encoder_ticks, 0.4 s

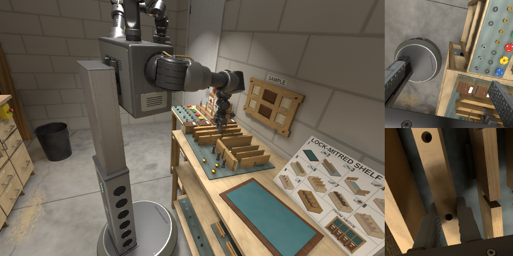R joints 83 3 -118 61 -61 7 -7, 585 -98 932, 0 0 -100, -36 -93 0, 21. L joints 157 45 -138 111 -83 41 -151, 423 403 1372, 0 0 -100, 94 -33 0, 110. Torso joints 904. Base. Camera -287 -786 1519, 59 66 -47, 77 -64 8
2987,2082,702,2747,1351,2124,1968,21,3835,2562,478,3307,1102,2519,332,110,904,0,0,2048

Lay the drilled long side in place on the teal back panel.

3069,2117,727,2852,1307,2142,2025,0,3836,2563,478,3309,1102,2519,334,110,904,0,0,2048
